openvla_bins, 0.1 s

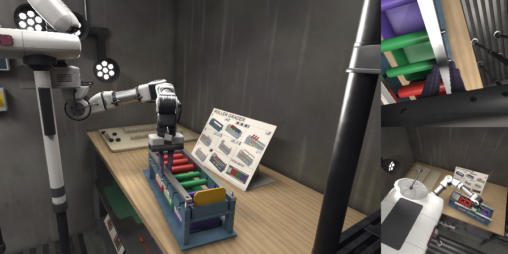R -87 143 844, -5 96 26, -92 5 -38, 18. Base. Camera 516, 4 -96 -27

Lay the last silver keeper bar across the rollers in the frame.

128 131 129 128 128 128 0 128 128 128
